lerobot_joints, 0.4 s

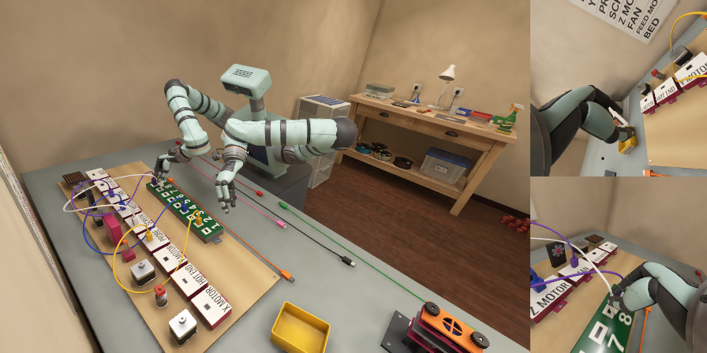R joints 142 31 -107 92 -131 122 -42, 592 -40 82, 50 2 -86, 3 -100 0, 0, tips 13 31 104, 14 47 105, 5 37 57. L joints 157 81 -121 116 -149 109 -137, 584 330 180, 9 42 -90, -87 -40 -28, 18, tips 13 -18 104, 13 -60 106, 6 -37 62. Torso joints 87. Base. Camera 911 686 565, -68 -53 -51, -67 74 12
{"right_j1.pos": 142.5, "right_j2.pos": 30.6, "right_j3.pos": -107.0, "right_j4.pos": 92.2, "right_j5.pos": -130.7, "right_j6.pos": 122.0, "right_j7.pos": -42.0, "right_grip.pos": 0, "right_thumb_x.pos": 13.0, "right_thumb_y.pos": 31.2, "right_thumb_z.pos": 104.1, "right_index_x.pos": 13.6, "right_index_y.pos": 47.4, "right_index_z.pos": 104.9, "right_middle_x.pos": 5.3, "right_middle_y.pos": 36.8, "right_middle_z.pos": 56.5, "left_j1.pos": 157.1, "left_j2.pos": 81.1, "left_j3.pos": -120.9, "left_j4.pos": 115.7, "left_j5.pos": -148.8, "left_j6.pos": 109.2, "left_j7.pos": -136.6, "left_grip.pos": 22, "left_thumb_x.pos": 13.3, "left_thumb_y.pos": -17.9, "left_thumb_z.pos": 104.5, "left_index_x.pos": 13.0, "left_index_y.pos": -59.9, "left_index_z.pos": 105.6, "left_middle_x.pos": 5.5, "left_middle_y.pos": -36.6, "left_middle_z.pos": 62.2, "t1.pos": 86.6, "forward.pos": 0.0, "left.pos": 0.0, "turn_left.pos": 0.0}

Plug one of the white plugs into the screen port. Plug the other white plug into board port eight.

{"right_j1.pos": 144.4, "right_j2.pos": 29.2, "right_j3.pos": -111.3, "right_j4.pos": 105.5, "right_j5.pos": -146.1, "right_j6.pos": 122.6, "right_j7.pos": -19.6, "right_grip.pos": 0, "right_thumb_x.pos": 13.1, "right_thumb_y.pos": 34.5, "right_thumb_z.pos": 103.0, "right_index_x.pos": 13.6, "right_index_y.pos": 43.4, "right_index_z.pos": 104.0, "right_middle_x.pos": 5.3, "right_middle_y.pos": 36.7, "right_middle_z.pos": 56.8, "left_j1.pos": 157.0, "left_j2.pos": 81.1, "left_j3.pos": -120.9, "left_j4.pos": 115.7, "left_j5.pos": -148.9, "left_j6.pos": 109.1, "left_j7.pos": -136.6, "left_grip.pos": 22, "left_thumb_x.pos": 13.2, "left_thumb_y.pos": -17.1, "left_thumb_z.pos": 104.5, "left_index_x.pos": 12.1, "left_index_y.pos": -60.2, "left_index_z.pos": 105.6, "left_middle_x.pos": 5.5, "left_middle_y.pos": -36.7, "left_middle_z.pos": 61.6, "t1.pos": 86.7, "forward.pos": 0.2, "left.pos": 0.0, "turn_left.pos": 0.0}
